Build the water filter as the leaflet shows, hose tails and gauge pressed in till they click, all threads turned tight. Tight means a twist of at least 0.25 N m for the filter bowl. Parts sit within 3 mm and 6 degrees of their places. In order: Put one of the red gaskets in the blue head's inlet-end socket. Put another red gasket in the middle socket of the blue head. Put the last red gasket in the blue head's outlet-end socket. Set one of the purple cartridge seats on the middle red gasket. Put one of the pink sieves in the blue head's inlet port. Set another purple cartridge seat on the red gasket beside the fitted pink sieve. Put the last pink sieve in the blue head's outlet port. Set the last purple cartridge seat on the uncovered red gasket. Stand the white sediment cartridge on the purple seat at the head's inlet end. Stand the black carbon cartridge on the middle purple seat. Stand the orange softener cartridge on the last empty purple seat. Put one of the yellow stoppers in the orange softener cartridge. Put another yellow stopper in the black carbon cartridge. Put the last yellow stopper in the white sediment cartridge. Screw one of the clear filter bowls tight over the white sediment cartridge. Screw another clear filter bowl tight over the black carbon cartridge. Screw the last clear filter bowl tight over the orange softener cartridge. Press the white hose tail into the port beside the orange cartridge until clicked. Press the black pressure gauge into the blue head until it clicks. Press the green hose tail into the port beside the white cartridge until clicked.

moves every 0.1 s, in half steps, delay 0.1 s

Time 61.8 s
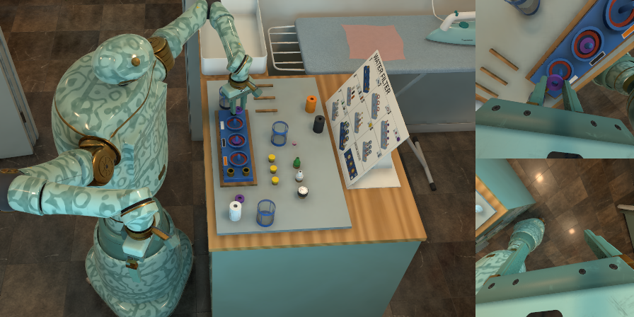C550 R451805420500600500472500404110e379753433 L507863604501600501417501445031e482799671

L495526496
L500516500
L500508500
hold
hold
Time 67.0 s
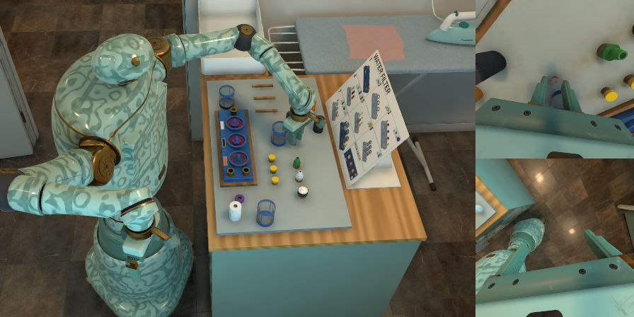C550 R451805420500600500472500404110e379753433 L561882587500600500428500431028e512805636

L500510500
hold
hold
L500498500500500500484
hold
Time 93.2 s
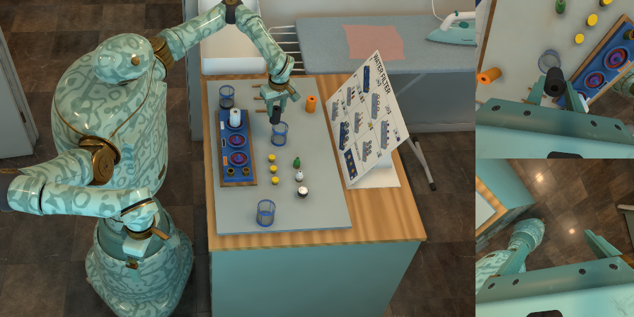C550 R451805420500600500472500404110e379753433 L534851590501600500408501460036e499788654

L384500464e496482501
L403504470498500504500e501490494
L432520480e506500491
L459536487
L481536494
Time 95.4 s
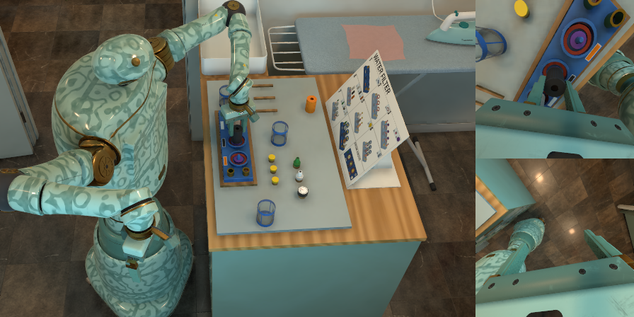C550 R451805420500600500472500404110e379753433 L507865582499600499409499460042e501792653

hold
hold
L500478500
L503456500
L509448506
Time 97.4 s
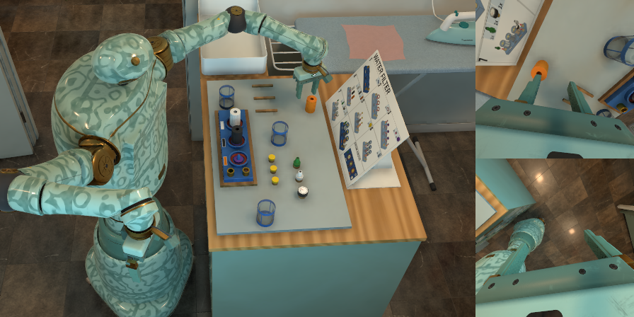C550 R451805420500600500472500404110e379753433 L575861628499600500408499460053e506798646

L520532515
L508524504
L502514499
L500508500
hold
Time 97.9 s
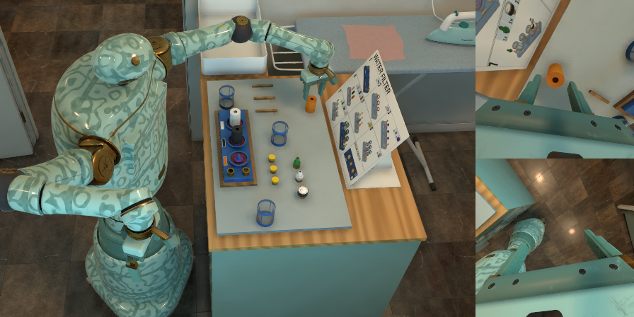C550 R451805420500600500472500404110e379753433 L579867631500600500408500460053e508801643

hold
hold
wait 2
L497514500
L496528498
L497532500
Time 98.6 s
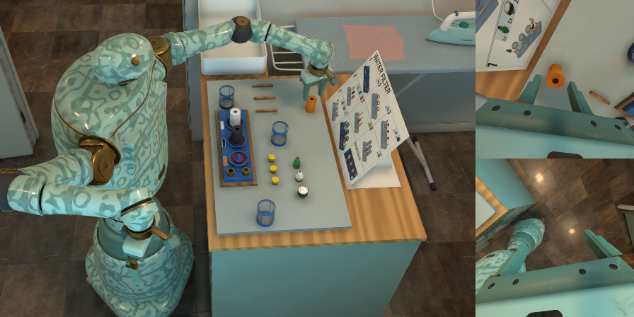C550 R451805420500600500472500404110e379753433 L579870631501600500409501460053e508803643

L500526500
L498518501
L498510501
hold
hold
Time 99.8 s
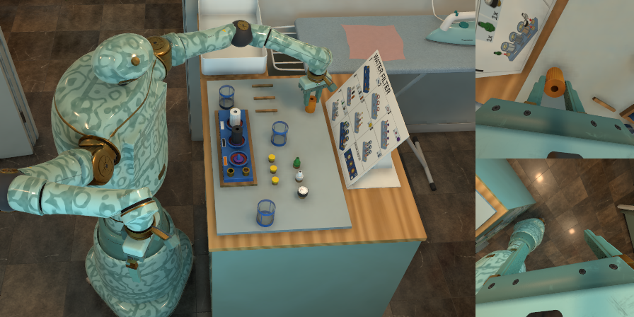C550 R451805420500600500472500404110e379753433 L579875631501600500408501460035e508805642

L500454500
L496426498
L491408491e493454515
L478414476e485450520
L461432462
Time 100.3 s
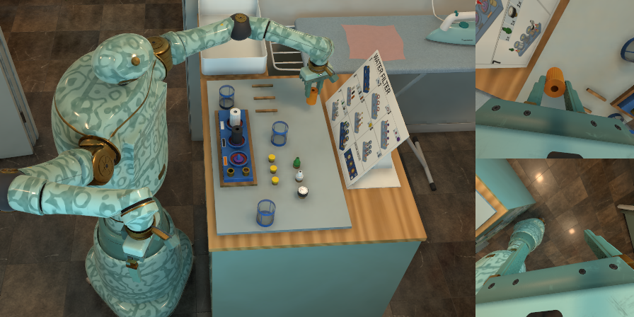C550 R451805420500600500472500404110e379753433 L578859629501600500408501460035e506796646

L441456441
L425478425
L416492412
L409496405
L407500404497500502500
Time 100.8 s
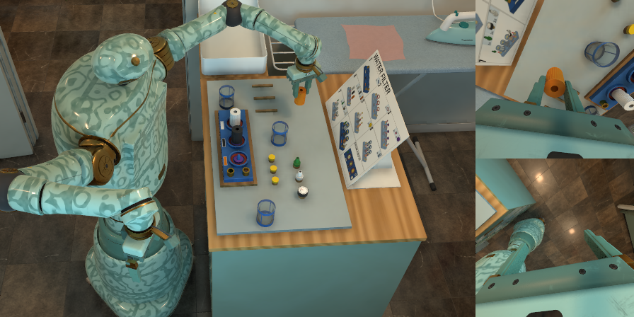C550 R451805420500600500472500404110e379753433 L560851612501600501408502460035e500790654

L406500405
Re500502500 L405500403e507480485
L407500404
L406500402
L407500404
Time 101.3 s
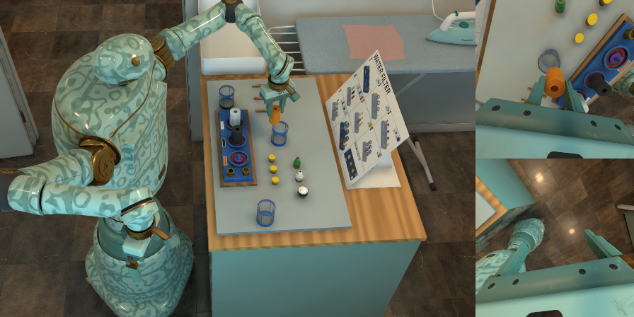C550 R451805420500600500472500404110e379753433 L536851587501600500408501460035e502786650

L406500405
L411500409
L422502421
L439508438
L459524460
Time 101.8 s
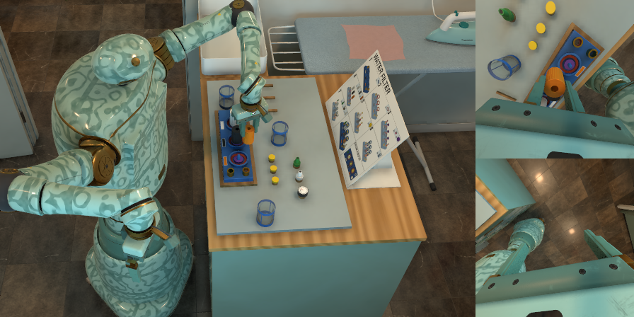C550 R451805420500600500472500404110e379753433 L513851565501600501408501460035e509781634

L478536479
L489534491
L496524498
L499514498
L500506500
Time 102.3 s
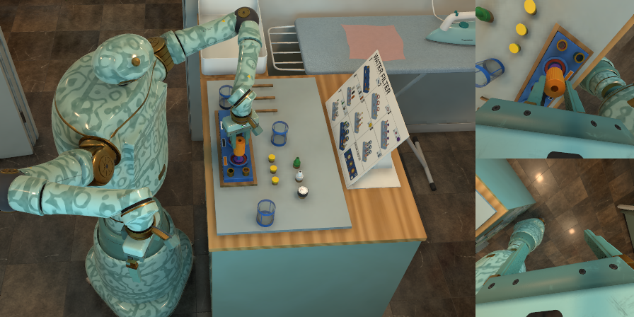C550 R451805420500600500472500404110e379753433 L509858561500600500408500460035e512784631

hold
hold
hold
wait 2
L497512500
L497526500
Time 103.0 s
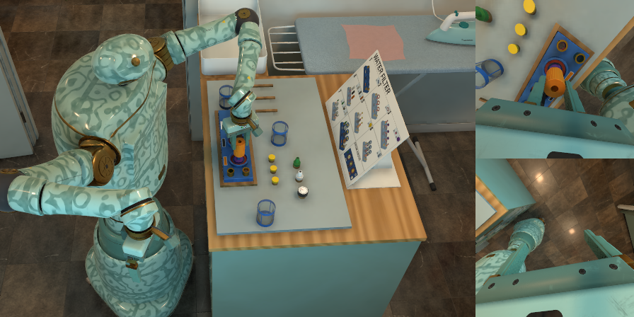C550 R451805420500600500472500404110e379753433 L509860561500600500408500460035e512785631

L497530500
L498524501
L498514501
L500508500
hold
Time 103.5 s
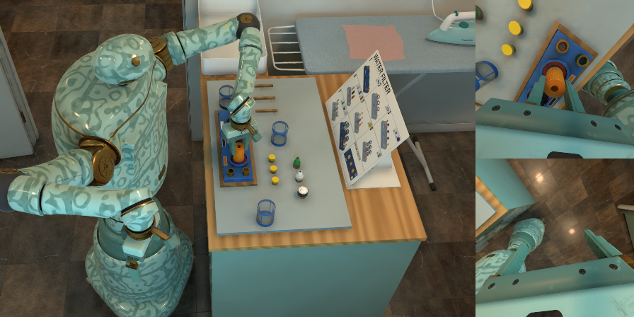C550 R451805420500600500472500404110e379753433 L509865561500600500408500460035e513789630

L500500500500500500511
hold
hold
hold
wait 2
L498478501
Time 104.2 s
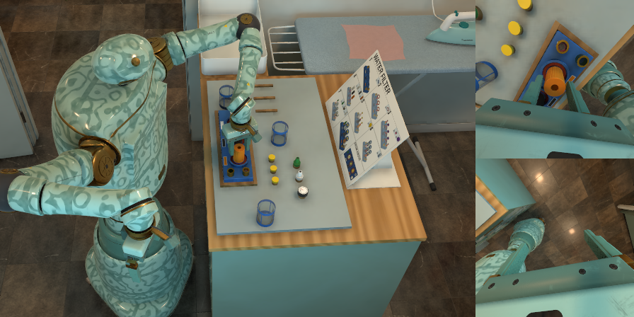C550 R451805420500600500472500404110e379753433 L509866561500600500408500460046e513789630

L500456500
L507446495
L517452490500500500491
L537480479
L557510467
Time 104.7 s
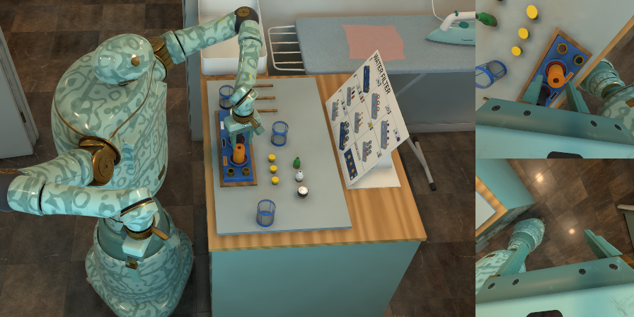C550 R450805420500600500472500404110e379753433 L513855558500600500408500460046e512783629

L578538455
L594552446
L596556445
L585552450
L561552464
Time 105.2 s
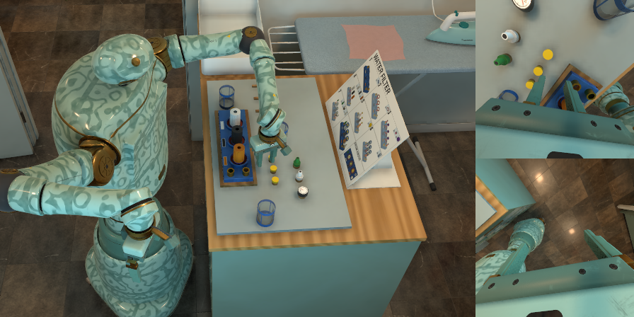C550 R451805420500600500472500404110e379753433 L535867545499600500408499460037e517794613

L538552478
L519542489
L508528497
L500514500
L498506501
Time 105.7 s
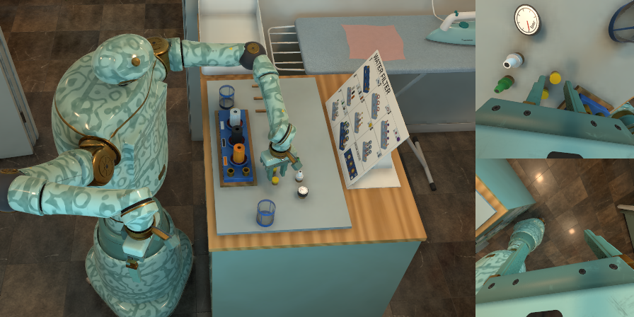C550 R451805420500600500472500404110e379753433 L540877542500600500408500460037e518801608

hold
L500500500
hold
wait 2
L499510498
L499518498
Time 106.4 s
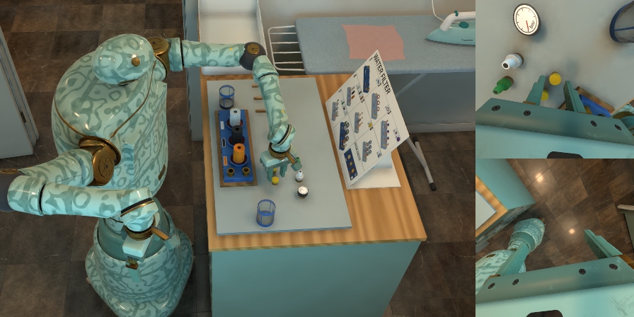C550 R451805420500600500472500404110e379753433 L540878542500600499409500460037e518801607

L500518500
L500512500
L500508500
hold
hold
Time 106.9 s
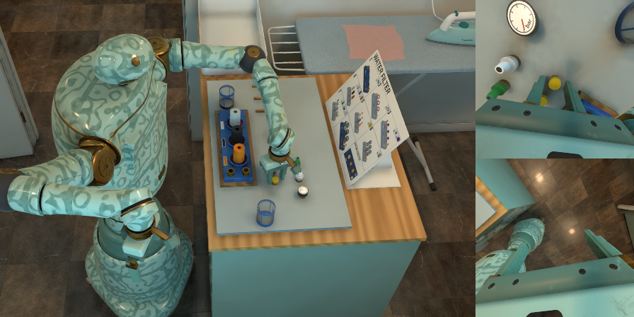C550 R451805420500600500472500404110e379753433 L541881541500600500409500460037e518803607

L498500501500500500483
hold
hold
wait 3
L498478501
L495454503e500466507
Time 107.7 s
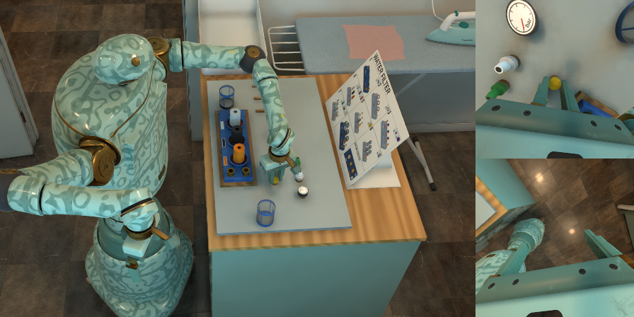C550 R451805420500600500472500404110e379754433 L540881542500600500409500460023e518803607

L479438512e498452521
L459434524
L433430540
L414426551
L407426556
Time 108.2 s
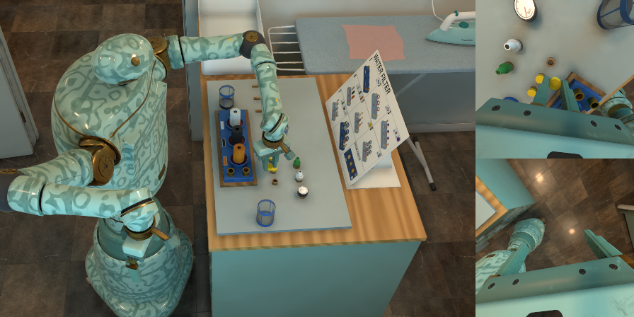C550 R451805420500600500472500404110e379753433 L530864548501600499409500460023e516789619

L413432554
L426444545
L441460534
L460492523
L478520513
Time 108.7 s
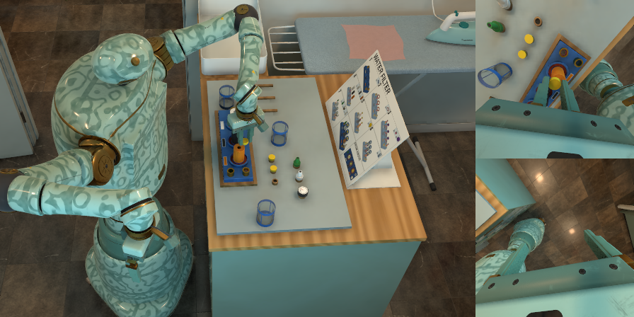C550 R450805420500600500472500404110e379753433 L511850560501600499408501460023e510779631

L489528505
L497522502
L498514501
L498508501
hold
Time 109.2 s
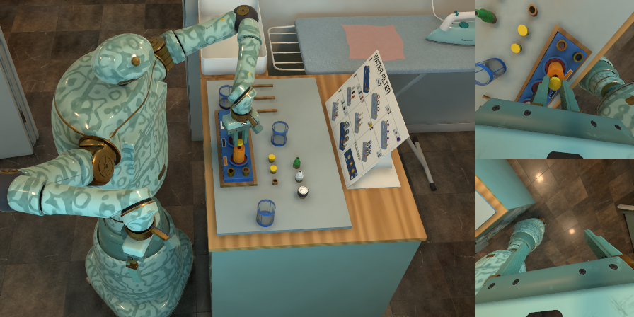C550 R451805420500600500472500404110e379753433 L509856561500600500408500460023e511782631

L500500500
hold
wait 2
L499500498
L499504498
L499508498
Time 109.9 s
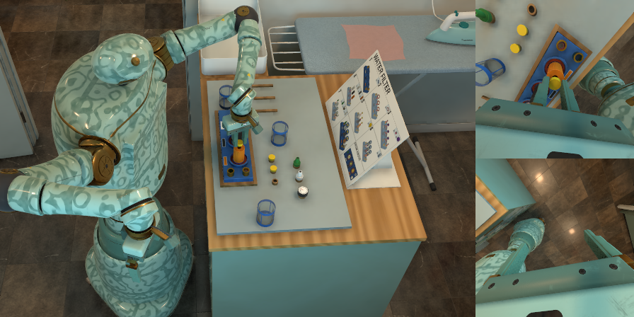C550 R451805420500600500472500404110e379753433 L509856561500600500408500460023e511783631

L499510498
L500510500
L500512500
L498512501
L498510501
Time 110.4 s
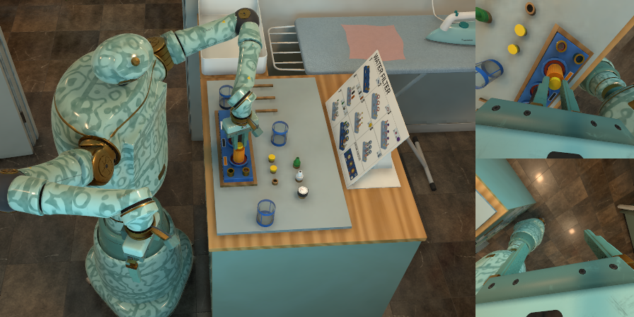C550 R451805420500600500472500404110e379753433 L509859560500600500409500460023e512785630

hold
hold
L500500500
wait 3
L498500501500500500508
hold
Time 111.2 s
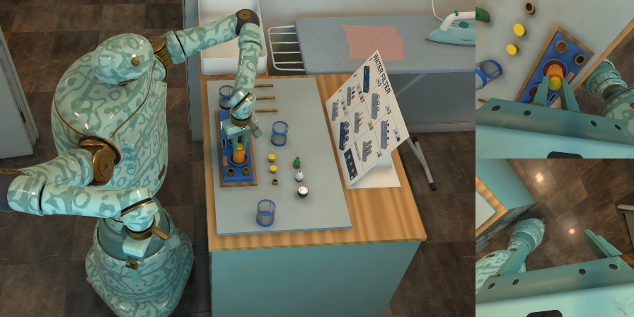C550 R451805420500600500472500404110e379753433 L509860561500600500408500460025e512785630

hold
L500498500
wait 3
L500480500
L502462499500500500506
L510454497
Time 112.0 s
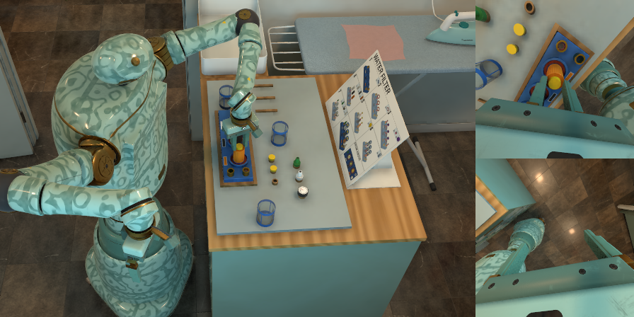C550 R451805420500600500472500404110e379753433 L509857561500600500408500460031e512783631

L524464495
L541492493
L561522489
L578550486
L589564484
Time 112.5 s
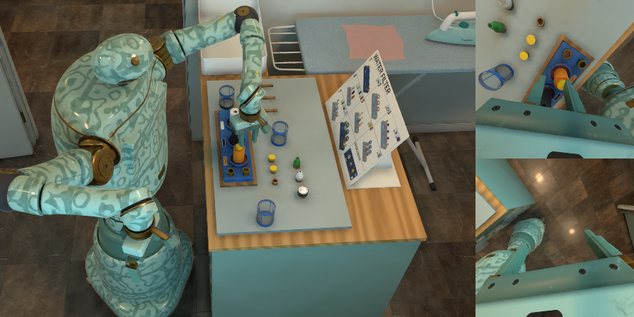C550 R450805420500600500472500404110e379753433 L520855558500600500408500460037e513785628

L589568484
L578566486
L554560489
L530552494
L512538499
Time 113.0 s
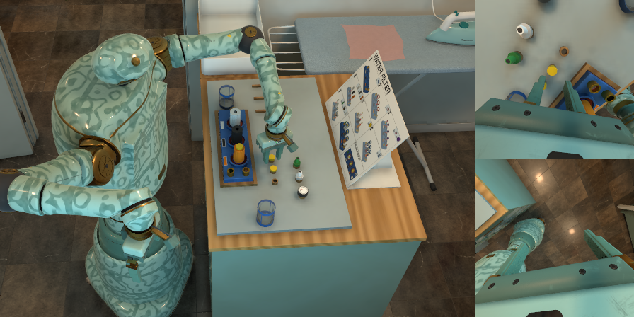C550 R451805420500600500472500404110e379753433 L539872554499600500409499460037e517797620

L503524500
L500512500
hold
L498502501
hold
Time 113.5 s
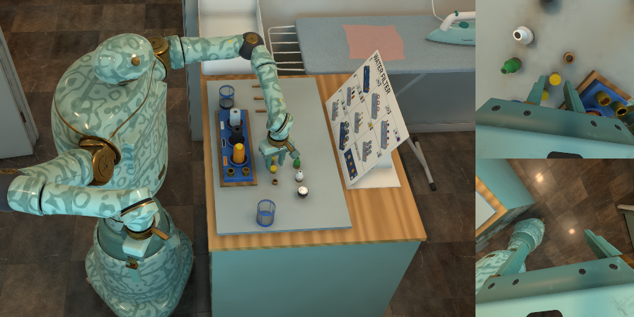C550 R451805420500600500472500404110e379753433 L540877554500600500409500460037e517800619

hold
L500498500
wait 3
L500508500
L497518500
L497520500
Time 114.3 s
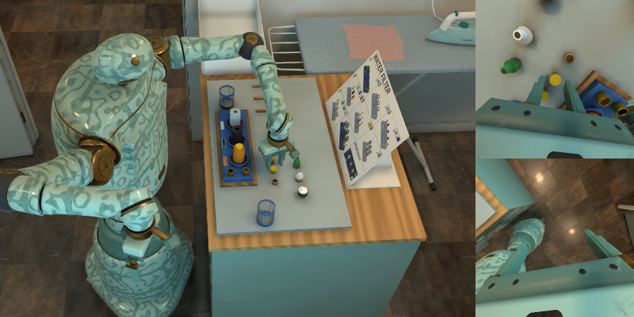C550 R451805420500600500472500404110e379753433 L540878554500600500409500460037e517801619

L498514501
L500508500
L500504500
hold
hold
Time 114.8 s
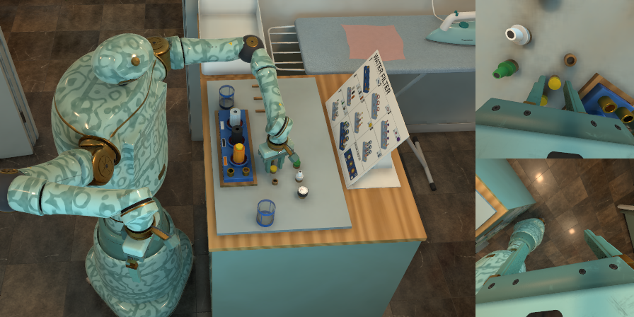C550 R451805420500600500472500404110e379753433 L540881554500600500409500460037e517802619

L498498501500500500483
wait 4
L500500500
hold
hold
L500480500
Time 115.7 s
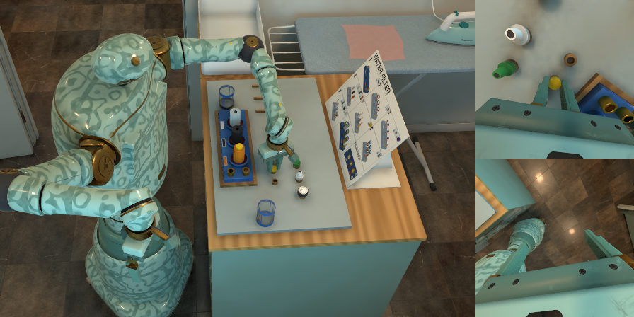C550 R451805420500600500472500404110e379753433 L539881554500600500409500460023e517802619

L497460502
L485446513
L470442526
L448438544
L431438559e472448571
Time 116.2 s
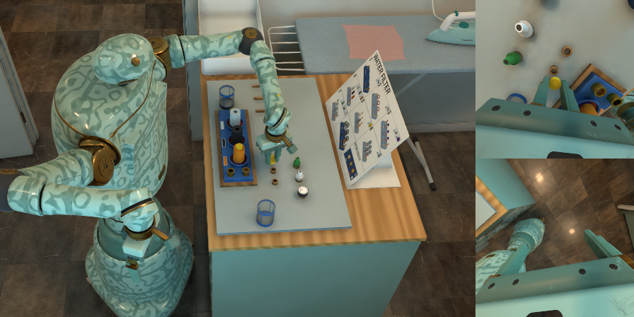C550 R451805420500600500472500404110e379753433 L535869558500600500409500460023e515794627

L421438568
L418438571
L421442565
L431448559
L443462548
